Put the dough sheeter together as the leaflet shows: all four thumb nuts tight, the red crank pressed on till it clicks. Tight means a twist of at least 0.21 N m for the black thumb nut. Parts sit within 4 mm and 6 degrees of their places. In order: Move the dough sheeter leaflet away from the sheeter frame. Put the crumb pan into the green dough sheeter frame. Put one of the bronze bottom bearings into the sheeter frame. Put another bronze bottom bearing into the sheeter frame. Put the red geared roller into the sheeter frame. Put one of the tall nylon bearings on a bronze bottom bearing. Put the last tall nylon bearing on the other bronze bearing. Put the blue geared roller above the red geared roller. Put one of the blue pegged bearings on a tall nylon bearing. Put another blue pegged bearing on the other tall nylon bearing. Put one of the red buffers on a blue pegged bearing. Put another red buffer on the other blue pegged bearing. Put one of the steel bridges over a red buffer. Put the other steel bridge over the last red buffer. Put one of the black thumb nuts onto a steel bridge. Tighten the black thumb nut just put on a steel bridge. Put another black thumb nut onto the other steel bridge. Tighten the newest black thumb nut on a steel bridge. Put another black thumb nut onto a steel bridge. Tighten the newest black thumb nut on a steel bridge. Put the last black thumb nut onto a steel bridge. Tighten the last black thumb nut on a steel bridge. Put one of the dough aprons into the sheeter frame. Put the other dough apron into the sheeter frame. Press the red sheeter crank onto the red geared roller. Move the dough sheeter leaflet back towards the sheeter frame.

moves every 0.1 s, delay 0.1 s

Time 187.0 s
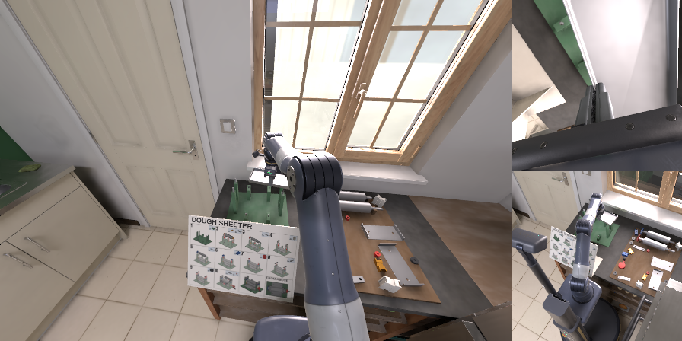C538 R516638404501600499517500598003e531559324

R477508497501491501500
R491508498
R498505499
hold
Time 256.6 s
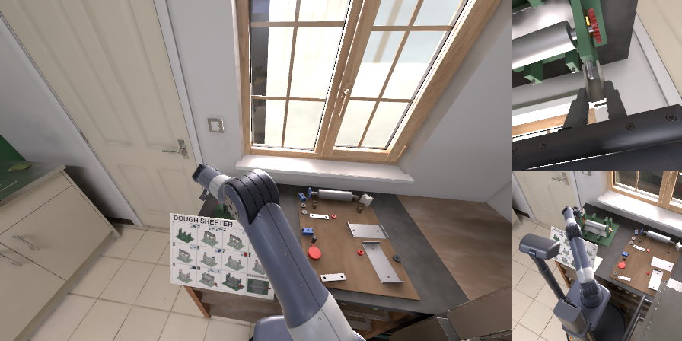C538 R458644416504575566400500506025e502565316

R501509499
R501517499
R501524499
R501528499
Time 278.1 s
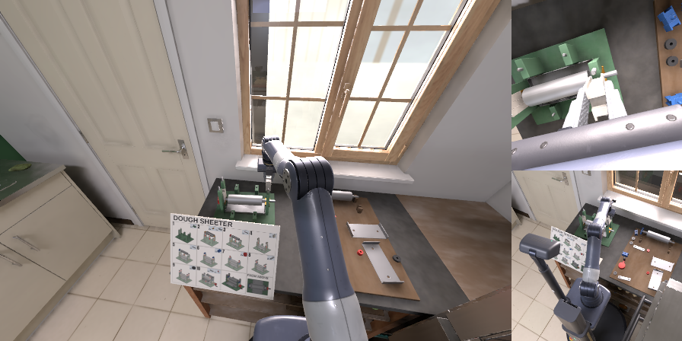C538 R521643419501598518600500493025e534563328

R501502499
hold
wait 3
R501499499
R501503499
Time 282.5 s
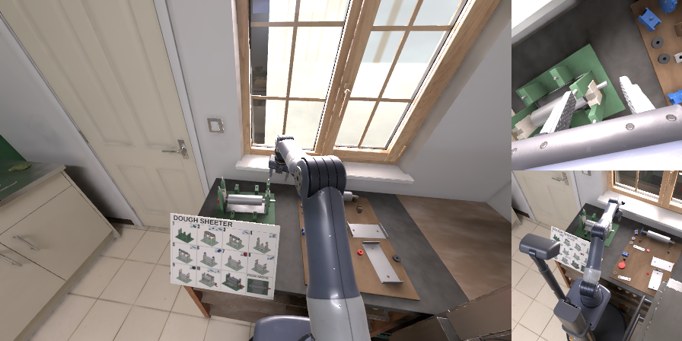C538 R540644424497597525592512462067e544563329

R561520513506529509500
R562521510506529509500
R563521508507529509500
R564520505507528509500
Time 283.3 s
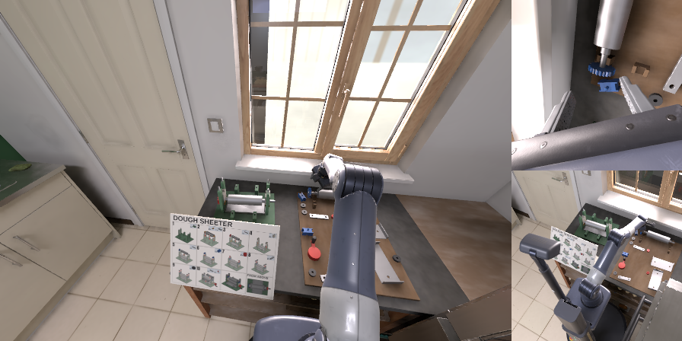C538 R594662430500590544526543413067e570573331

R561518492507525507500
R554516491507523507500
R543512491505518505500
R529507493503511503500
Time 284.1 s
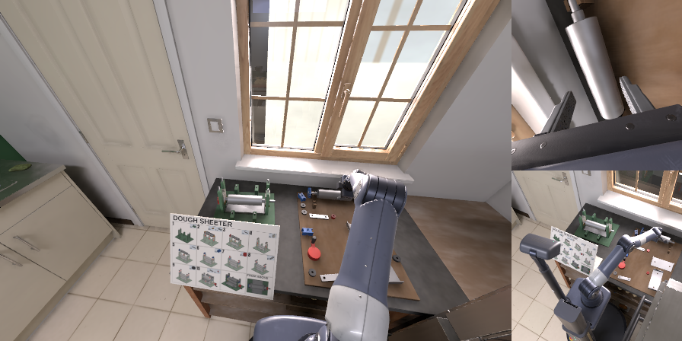C538 R622671426509585552486553416067e583579330

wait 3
R500501501
R499505503500499500500
R499512506500498500500
R499519509500497500500
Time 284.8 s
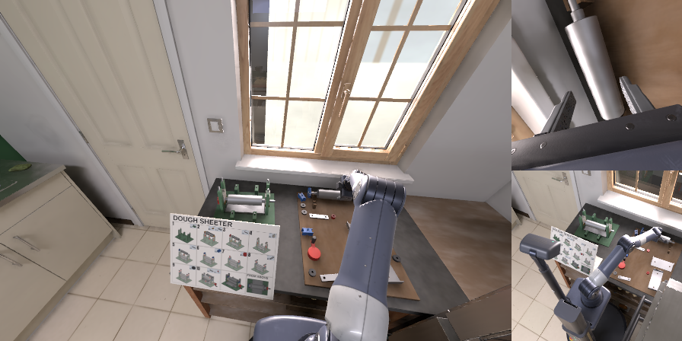C538 R622672427509585552487553416067e583582331

R500523511500497500500
R500524513
R501522512501499500500
R501519511
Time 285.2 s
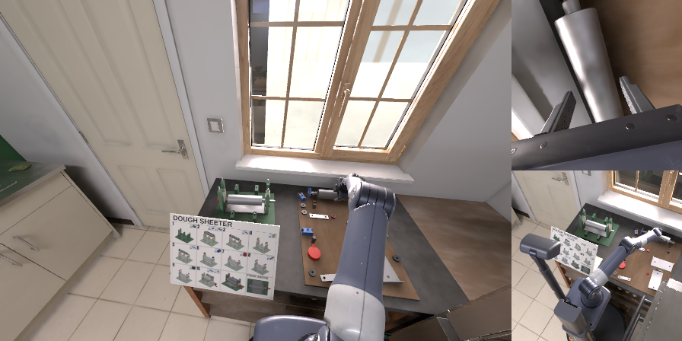C538 R622683433507585552489553416067e585594335

R501514508
R500509505
R501504502
R500501501
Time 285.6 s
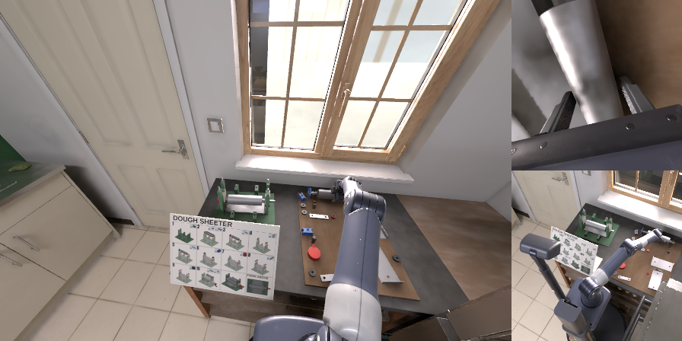C538 R622688436506585553490553416067e585601337

hold
hold
R500499499
R500499499500500500478
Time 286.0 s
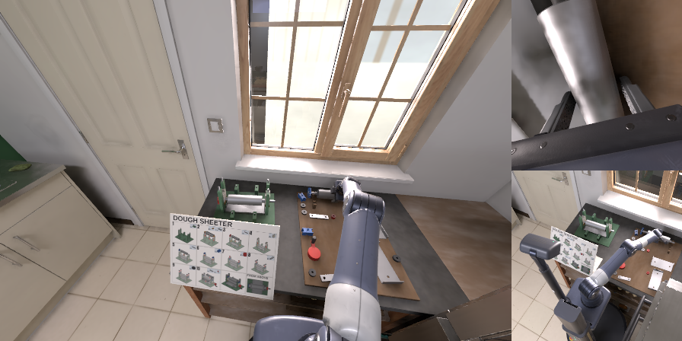C538 R622689436506585553490553416067e585601337

hold
hold
hold
hold
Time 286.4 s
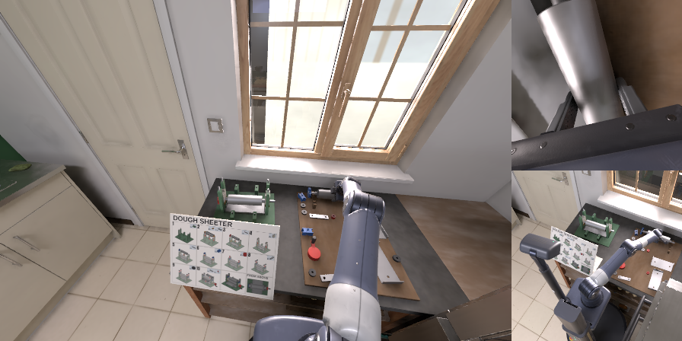C538 R622689436506585553490553416055e585601337

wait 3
R500497499
R500492499
R498484499
R496471500
R489464499500499501500
R479462497499498502500
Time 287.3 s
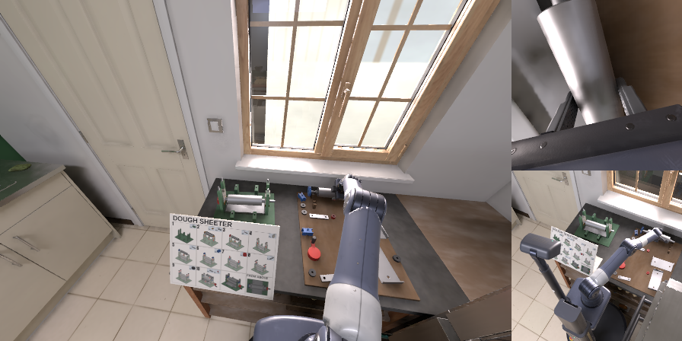C538 R621682436506585552490553416055e583594336

R466465496498498502500
R456469495497498502500
R451474495496498503500
R450475495496498503500
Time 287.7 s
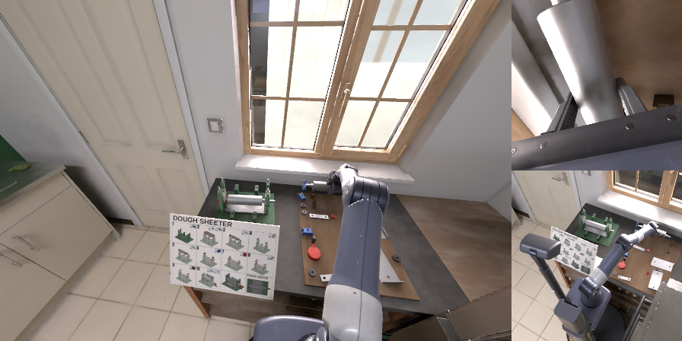C538 R605669434502587549491549413055e575581334

R449475497496497503500
R449476499496497503500
R449476501496498503500
R450476502496498502500
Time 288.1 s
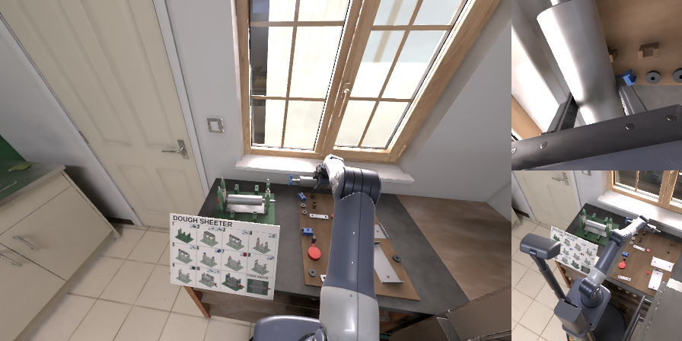C538 R583660434497590543492542410055e564573333

R449475503496498502500
R449477503496499502500
R449477503496499502500
R450477503495499501500
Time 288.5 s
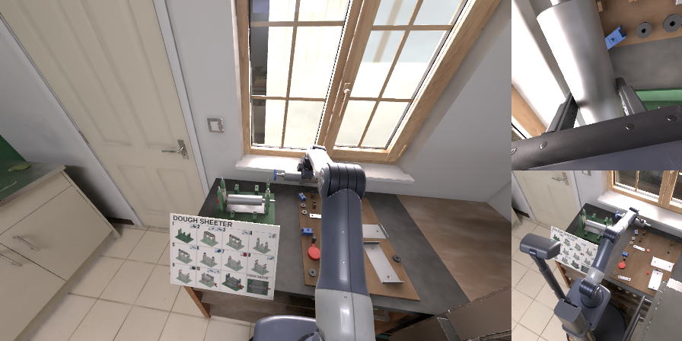C538 R561651435494593536492536407055e554571334

R449478503495499500500
R449479503495499500500
R450481500496499500500
R451482496496499500500
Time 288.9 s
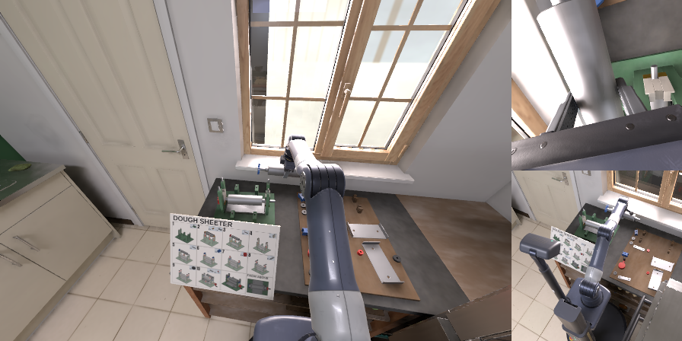C538 R539643437493596528494528404055e543575336

R450482490496499500500
R450484485496500499500
R450486481496500498500
R451487478496500498500
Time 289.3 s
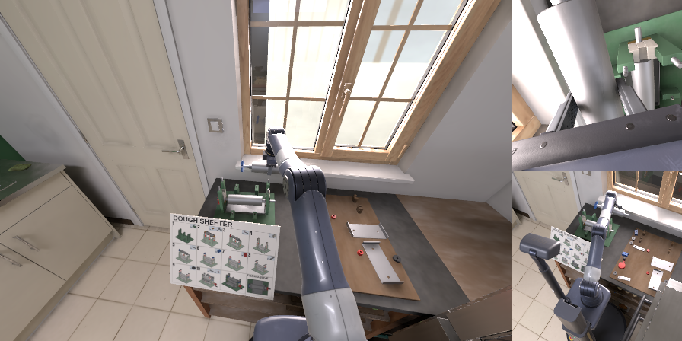C538 R517637433495597522494522403055e532576335

R453490477496501498500
R455493475496501498500
R462501477497501498500
R470510480498500498500
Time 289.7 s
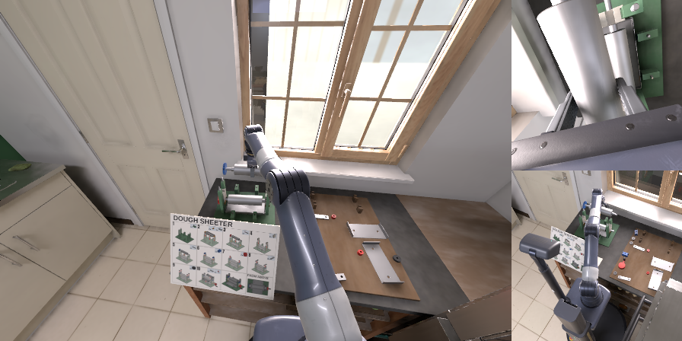C538 R496635423499599516494516402055e521574332

R481521486499500499500
R491528492
R498531496
R500530498500500500500
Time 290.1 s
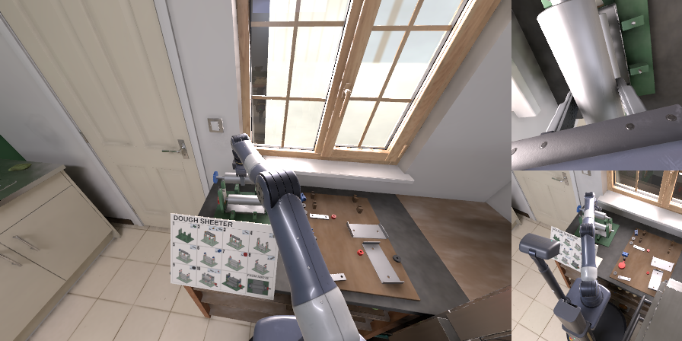C538 R489647418501599515494515401055e518575332

R500527499
R501524499
R501517498
R501510498
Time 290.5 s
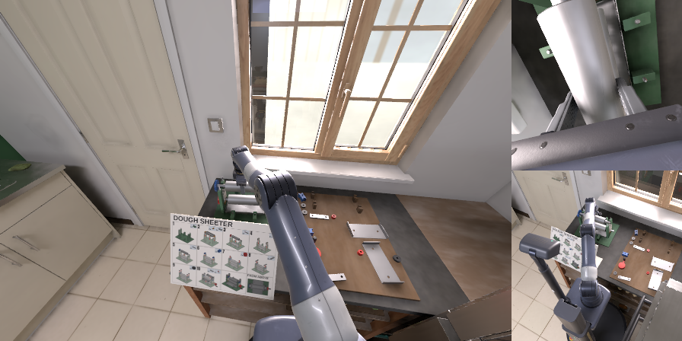C538 R489660418501599514494514401055e517579333

R501503499
R501499498
hold
hold
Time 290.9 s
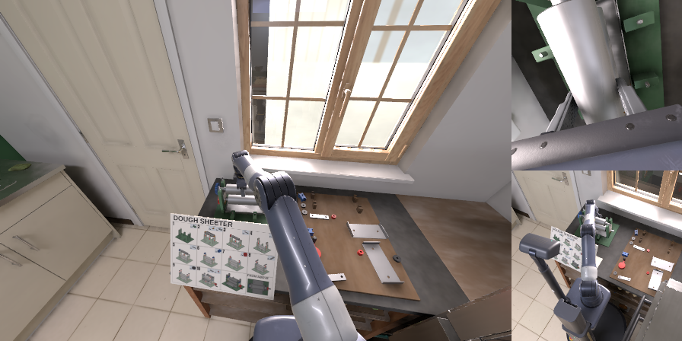C538 R489663418501599514494515401055e517580334

hold
hold
R501496499
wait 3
R502498499
R502500499
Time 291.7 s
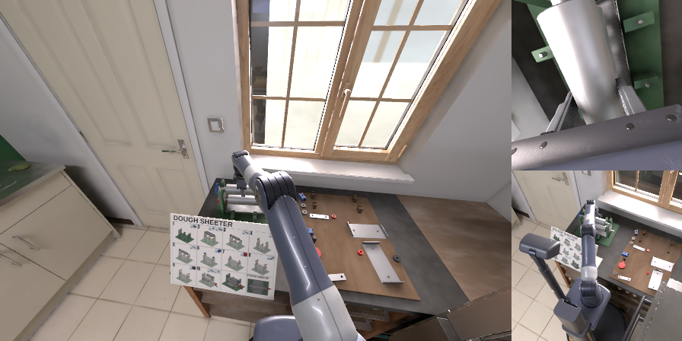C538 R489663418501599515494515401055e517580334

R501501498
R501501498
R501502499
R501502499
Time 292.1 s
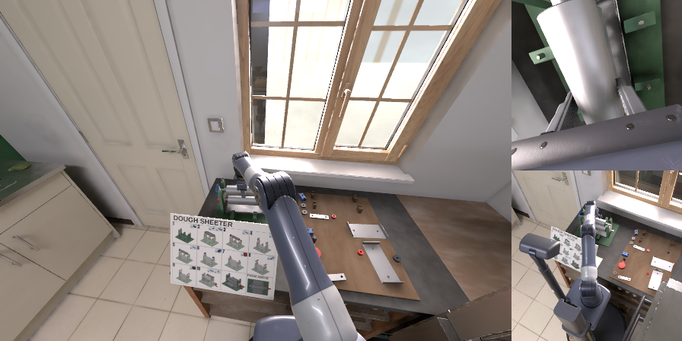C538 R489665418501599515494515401055e517581334

R500502499
R500501498
R501502499
R501500499
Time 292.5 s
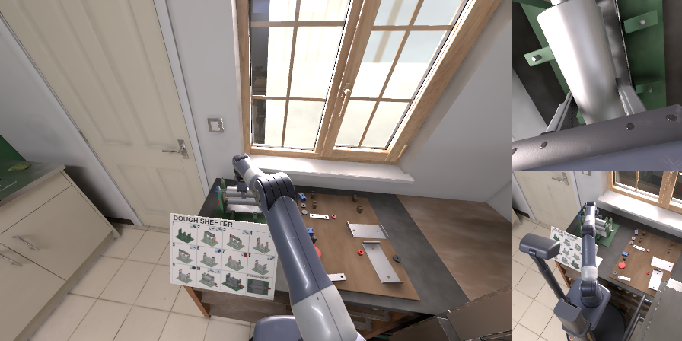C538 R489667418501599515494515401055e517582335

hold
hold
R501496499
hold
hold
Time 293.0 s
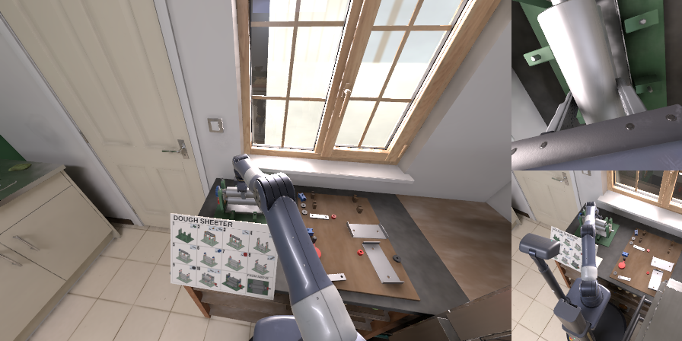C538 R489667418501599514494514401055e517582335

hold
R501499499500500500510
R501499499500500500509
hold
hold
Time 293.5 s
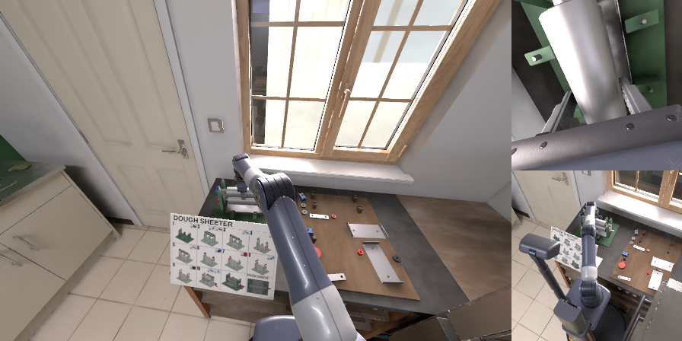C538 R489667419501599515494515401064e517582335

hold
hold
R501498498
R501495498
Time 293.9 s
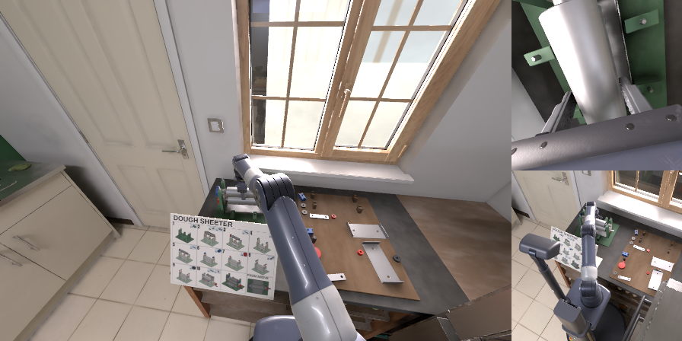C538 R489667419501599514494514401064e517582335

R501489497
R501479497
R500467496
R500455497
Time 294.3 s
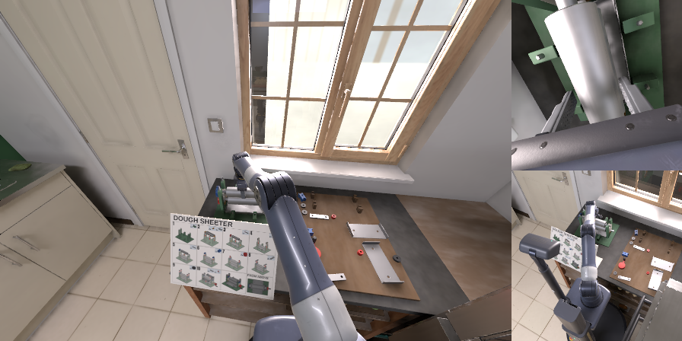C538 R489661418501599514494514401064e517578333

R503449498500498500500
R508450502500494500500
R516459506500488500500
R527475511500480500500
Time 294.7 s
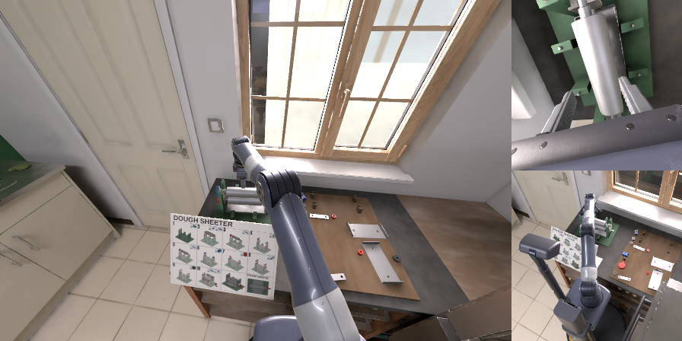C538 R491640418500599515500515401064e520572331

R537489514501473499500
R543502516501468499500
R546509516502465499500
R549515516503464499500
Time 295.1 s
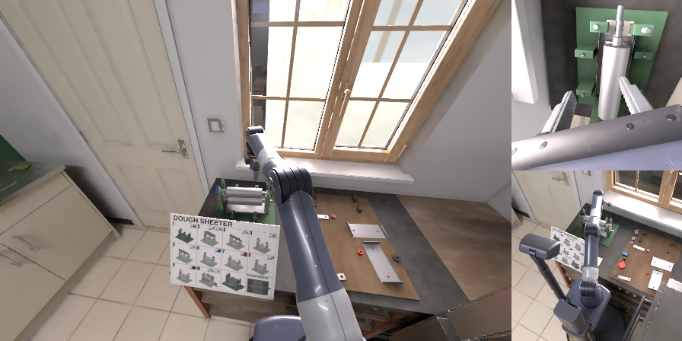C538 R507637425495599515541515410064e530574335

R550517514505464498500
R550520512506464498500
R550523510506465497500
R551525509507465497500
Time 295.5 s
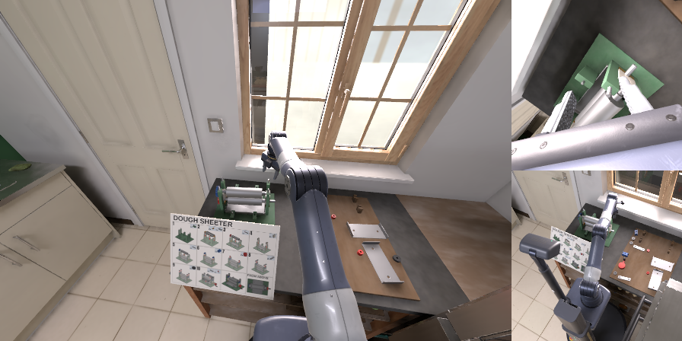C538 R528646431490598517582518446064e542577338

R551526508508465496500
R551529505508467496500
R552531504509467495500
R552532503510467494500
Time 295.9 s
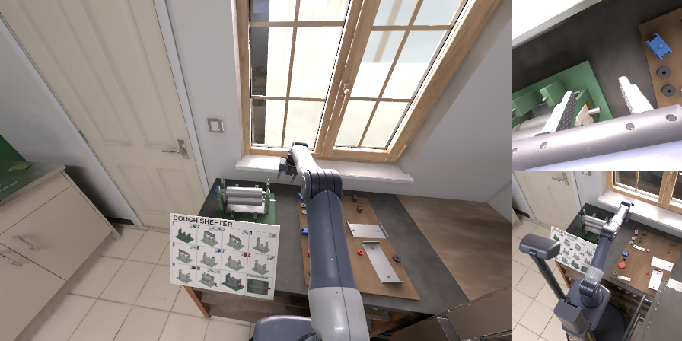C538 R550659435485596522599516495064e554583340

R550531501510468494500
R545528499509472494500
R538524499508477494500
R526516499506484496500
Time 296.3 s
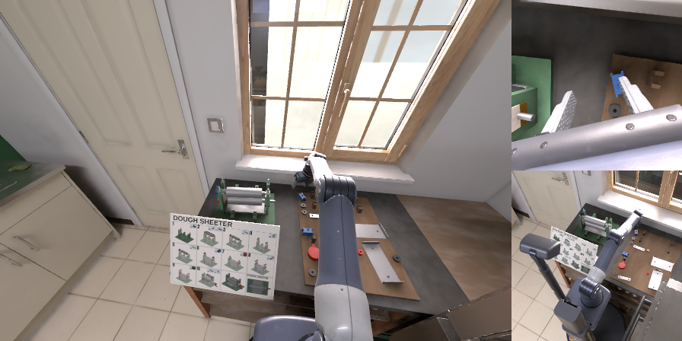C538 R571672435483595528591505540064e565590341

R515509499503491497500
R506503499
hold
R500498499500500500500
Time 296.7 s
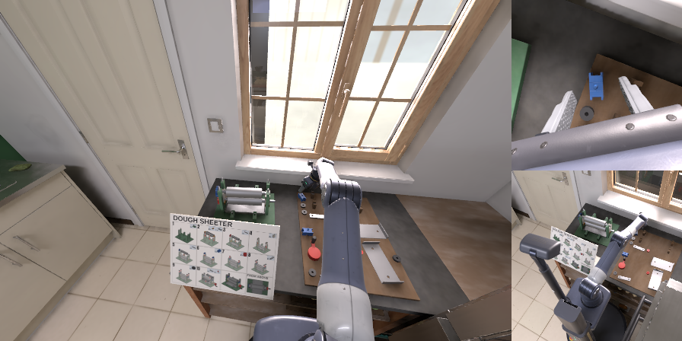C538 R577676436483594529586500551064e567592341

hold
R500499499
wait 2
R500500499
R499500499
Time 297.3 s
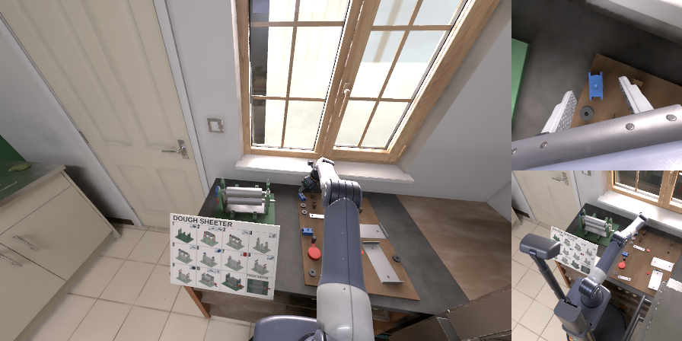C538 R577676435483594529586500551064e567592341

hold
hold
hold
R500499499501500500460
R500499499501500500460
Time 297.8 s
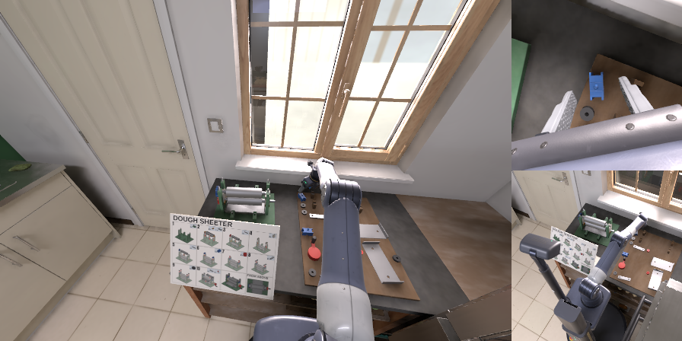C538 R576676435483594529586500551064e567592341

R501499499500500500460
R501500499500500500465
hold
hold
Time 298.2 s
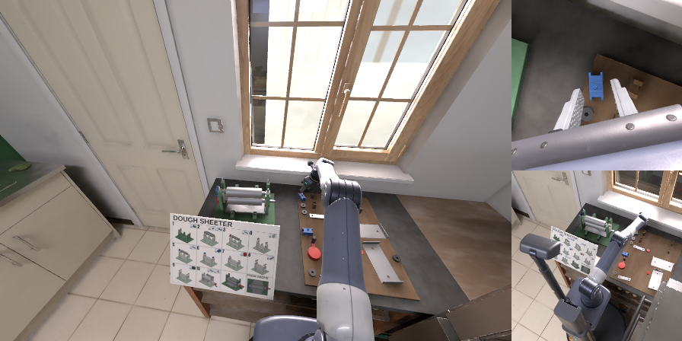C538 R577676436483594530586500551032e567592341

hold
hold
R499500498
R498503498500499500500
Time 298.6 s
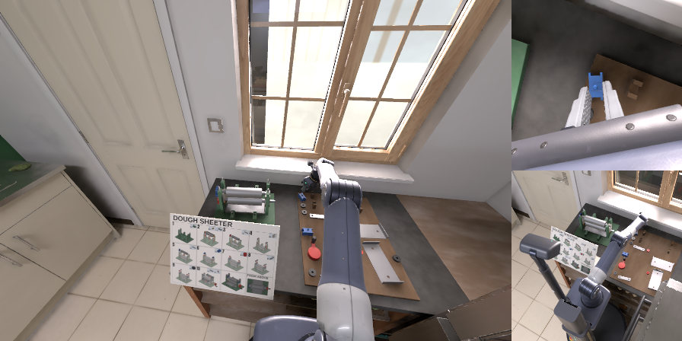C538 R576676435483594530586500551020e567591341

R497508498
R497514498500499500500
R497517498500499500500
R498517499
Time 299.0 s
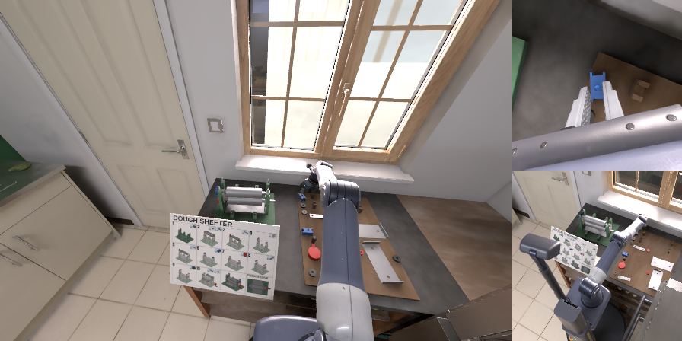C538 R575682435482594529585500553020e567594342

R499515499
R500510499
R500505499
hold
